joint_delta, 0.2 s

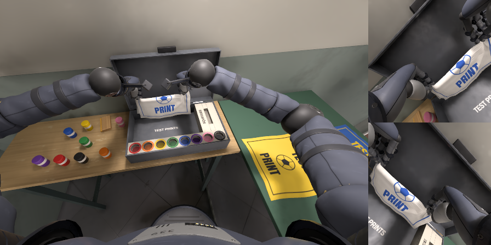R joints 71 22 -68 101 37 -78 50, 595 5 166, 17 3 -99, 92 35 17, 0, tips 12 47 121, 20 53 125, 3 57 125, -13 49 122, -27 51 109. L joints 77 53 -77 119 42 -77 66, 564 194 166, 17 3 -99, -99 2 -16, 0, tips 12 -49 120, 21 -54 127, 4 -60 123, -12 -52 122, -28 -54 109. Torso joints 694. Base. Head 0 52. Camera 126 0 559, 62 0 -79, 0 -100 0

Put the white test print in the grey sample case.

R483506496511498499506500t507524486i500480490m501491496r500500500l500500500 L482501493508493500510500t508476486i498525488m501505498r500499500l500499500 B500500500 E499500
